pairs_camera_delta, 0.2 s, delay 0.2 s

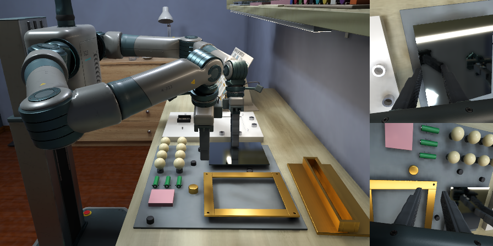R 57 75 869, 5 79 62, 8 -62 78, 42. L 183 68 1133, 1 99 16, -6 16 -99, 42. Base. Camera 512, -3 -93 -36

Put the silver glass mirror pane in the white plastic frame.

R: position x=+12 y=-20 z=+5 rotation rx=-4.1 ry=-1.9 rz=-0.6 | L: position x=+0 y=+0 z=+0 | base forward=+0 left=+0 turn_left=+0.0
